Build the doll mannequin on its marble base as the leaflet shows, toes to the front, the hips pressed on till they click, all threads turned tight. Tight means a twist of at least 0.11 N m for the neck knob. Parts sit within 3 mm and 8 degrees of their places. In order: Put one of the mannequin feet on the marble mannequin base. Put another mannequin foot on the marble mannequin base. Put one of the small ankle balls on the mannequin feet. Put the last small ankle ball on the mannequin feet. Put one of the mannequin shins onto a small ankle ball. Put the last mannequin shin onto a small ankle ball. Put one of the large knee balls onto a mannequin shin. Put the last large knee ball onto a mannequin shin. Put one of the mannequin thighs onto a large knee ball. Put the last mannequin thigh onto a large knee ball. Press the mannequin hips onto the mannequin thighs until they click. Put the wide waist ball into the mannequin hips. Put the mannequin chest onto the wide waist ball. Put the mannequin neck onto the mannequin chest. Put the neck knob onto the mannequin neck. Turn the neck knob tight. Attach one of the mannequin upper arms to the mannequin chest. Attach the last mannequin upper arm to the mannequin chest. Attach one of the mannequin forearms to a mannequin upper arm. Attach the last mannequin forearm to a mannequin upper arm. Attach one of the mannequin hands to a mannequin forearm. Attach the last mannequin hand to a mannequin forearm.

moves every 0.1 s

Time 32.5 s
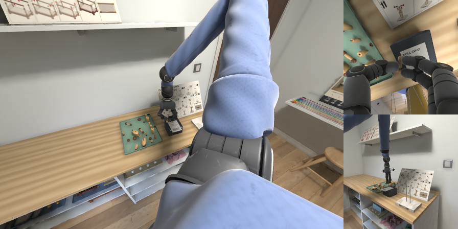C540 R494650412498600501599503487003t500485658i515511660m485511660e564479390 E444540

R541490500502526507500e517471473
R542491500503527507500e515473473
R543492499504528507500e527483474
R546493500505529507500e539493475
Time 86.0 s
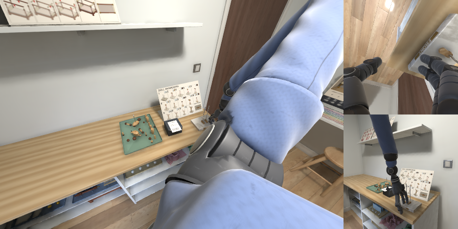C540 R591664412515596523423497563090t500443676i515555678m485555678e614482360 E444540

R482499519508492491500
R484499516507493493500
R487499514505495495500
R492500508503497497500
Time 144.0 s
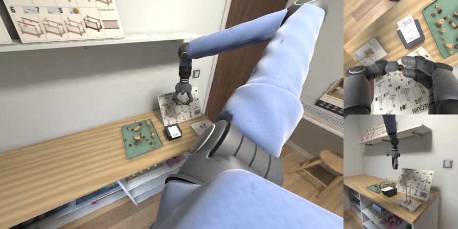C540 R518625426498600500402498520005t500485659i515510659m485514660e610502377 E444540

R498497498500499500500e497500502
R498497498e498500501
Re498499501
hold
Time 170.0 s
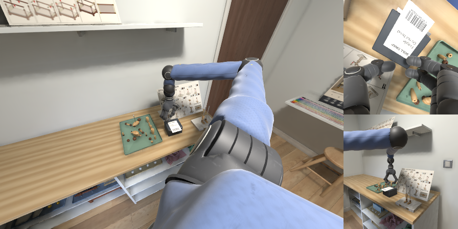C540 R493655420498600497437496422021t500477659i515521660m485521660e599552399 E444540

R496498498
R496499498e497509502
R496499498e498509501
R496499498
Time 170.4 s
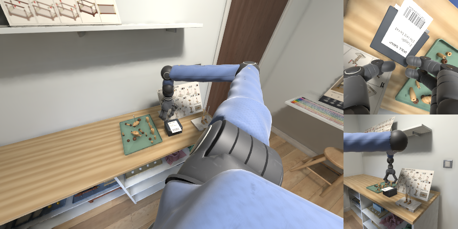C540 R492655420498600497437496422021t500477659i515521660m485521660e597557400 E444540

R497499498e500504500
R498498498e501501499
R497498498e501502499
R497499498e501503499
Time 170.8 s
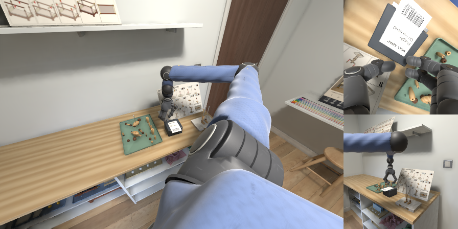C540 R490656419497600497437496422021t500477659i515521660m485521660e597559400 E444540

R496498498e501503499
R496499498e485436505
R495498498e484433505
R492499496500500499500
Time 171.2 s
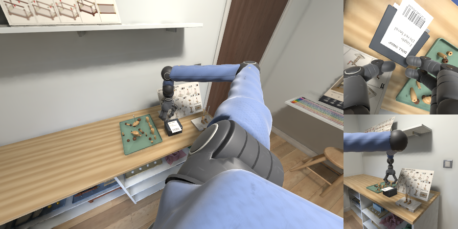C540 R492656420497600497436496424021t500477659i515521660m485521660e598556400 E444540

R485496496
R481494495
R476496493
R473497493e462438514
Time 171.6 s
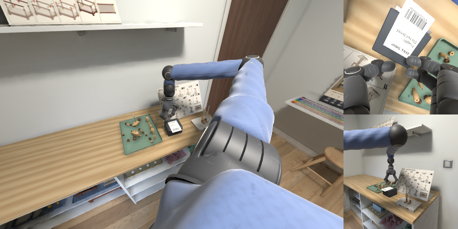C540 R494655420498600497434496425021t500477659i515521660m485521660e598550399 E444540

R471498492e461440514
R470500490e461445514
R462502489500497500500e450435516
R453504488e434427518
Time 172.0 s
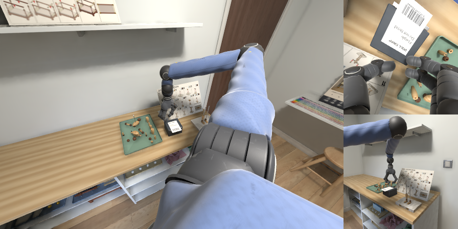C540 R490654420498600498434497425021t500477659i515521660m485521660e593537401 E444540

R446506486e424426518
R441507484499498501500e419438518
R436510483499499501500e417451518
R433514482
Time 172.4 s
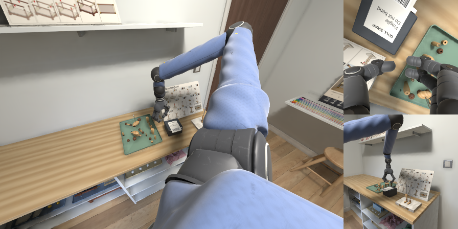C540 R476656418499600498435498424021t500477659i515521660m485521660e574518405 E444540

R433517482499500502500
R442520484e427483512
R458522488e443493509
R481513495
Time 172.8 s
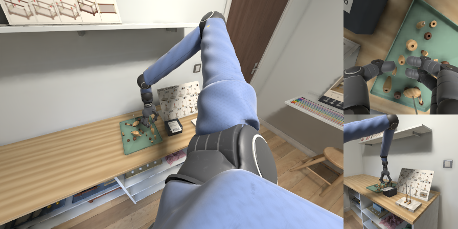C540 R458665413500600497435497424021t500477659i515521660m485521660e545510410 E444540

R498502499
hold
hold
hold
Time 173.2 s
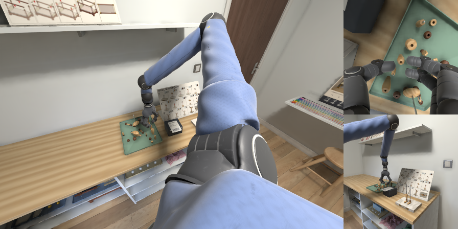C540 R457665413498600497435496424021t500477659i515521660m485521660e545511410 E444540

hold
R499507500
R500514501
R500516501
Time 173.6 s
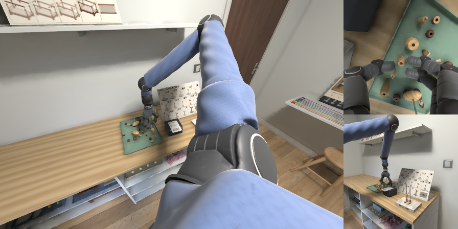C540 R457669414498600497435496424021t500477659i515521660m485521660e543512411 E444540

R501513500
R500506499
R500500498
hold
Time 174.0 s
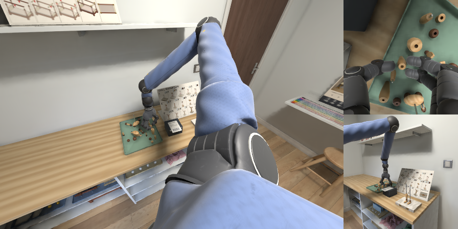C540 R457672414498600497435496424021t500477659i515521660m485521660e541514411 E444540

Rt500505500i500496501m500496501
Rt500506500
Ri500495500m500495500
Rt500504500i500494500m500494500
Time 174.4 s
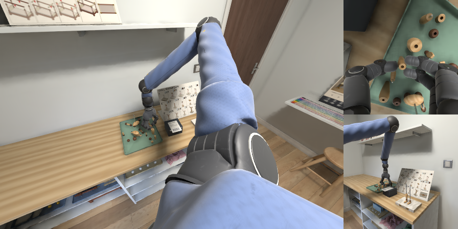C540 R457672414498600497435496424011t500483659i515517660m485516660e542514411 E444540

Rt500503500i500494500m500494500
Rt500498500i500500499m500495500
Ri500501499m500498499
Rt500502498i500497498
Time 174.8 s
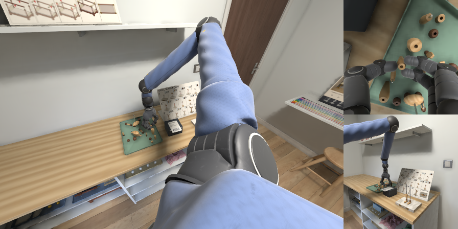C540 R457672414498600497435496424010t500481659i515516660m485512660e542514411 E444540

Rt500505497i500495498m500498498
Rt500503499i500496499m500499499
hold
Rt500503499i500496498m500498499
Ri500495498
hold
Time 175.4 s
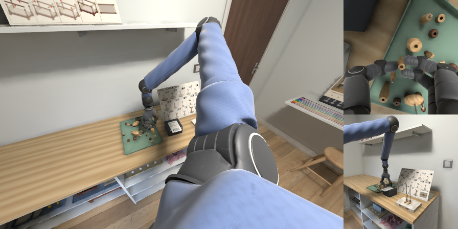C540 R457672414498600497435496424007t500483658i515515660m485511659e542514411 E444540

hold
R500487499
R502474499e513494496
R509463500500498500500e529497495
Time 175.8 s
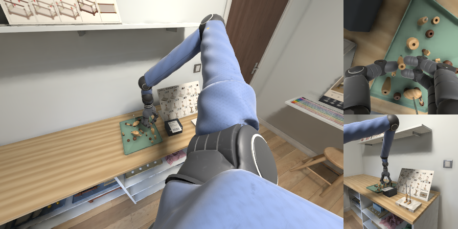C540 R458665414497600497435496424007t500483658i515515661m485511659e545512410 E444540

R517458502500496500500t500504498i500494497e537498493
R524464503500495499500m500498499
R530475504500494499500
R532481505500493499500t500505498i500493497
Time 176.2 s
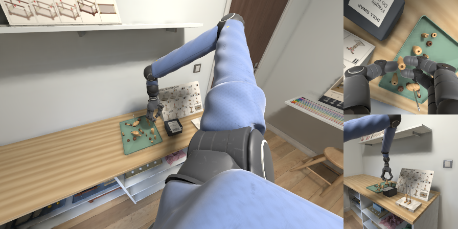C540 R469651416497600497442496419007t500483658i515515661m485511659e563511406 E444540

R532484505500494499500
R528487504500494498500
R525490503500494498500
R524491503500494499500
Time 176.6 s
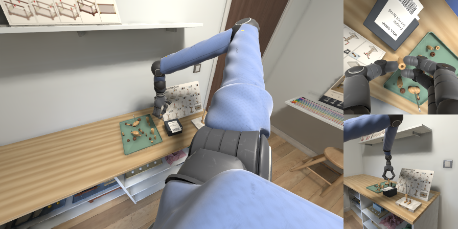C540 R480646419497600497450496414007t500483659i515515661m485511659e578515402 E444540

R524491503500494499500
R525490503500494499500e516494490
R526490503500494499500e510474486
R527490504500493499500t500503498i500494496m500499500e506466484
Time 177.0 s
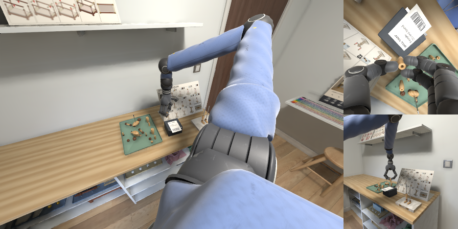C540 R491643421498600496458496409007t500483659i515515661m485511659e587513397 E444540

R527490504500493499500e508471484
R529489504500493499500e512480485
R535488505500491499500e517481482
R541487507500488500500e518477478
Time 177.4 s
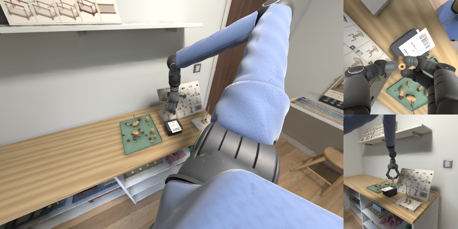C540 R505639424499600496471496404007t500483659i515515661m485511660e593501389 E444540

R545484507500487500500t500504498i500493496
R551481508501486499500t500505498m500499500
R557481509500484499500
R559480510500484499500i500492495
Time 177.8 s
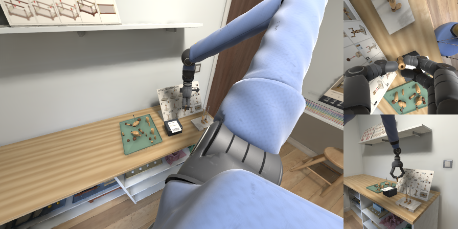C540 R528631428500600496494496400007t500483659i515515661m485511660e601487375 E444540

R560480511500485499500
R560481510500486499500
R559482510500487499500
R558483510500489500500
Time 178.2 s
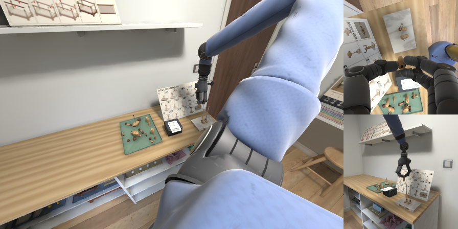C540 R555624434501600496515496401007t500483659i515515661m485511660e606475362 E444540

R553486509500491500500
R541494506501494499500
R525500503
R511500501t500504498
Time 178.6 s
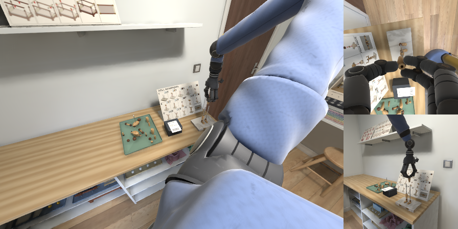C540 R570622437501600496522496403007t500483659i515515661m485511660e608471355 E444540

R503499499500500499500t500503498i500494496m500500501
hold
hold
R504502498498500501500t500503499
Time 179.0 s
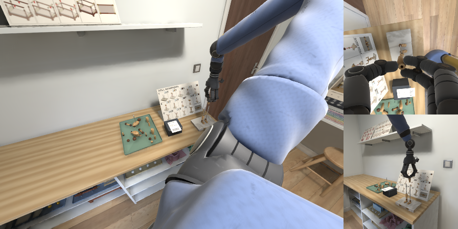C540 R571622436501600496522496403007t500483659i515515661m485510660e608471355 E444540

R509505497496500501500
R507506498497500501500
R502505498
R500504498
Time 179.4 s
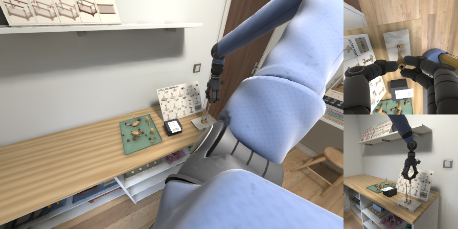C540 R573626436500600492522492403007t500483659i515515661m485510660e608473357 E444540

R500503498
R500502498
R500501499
R500501499
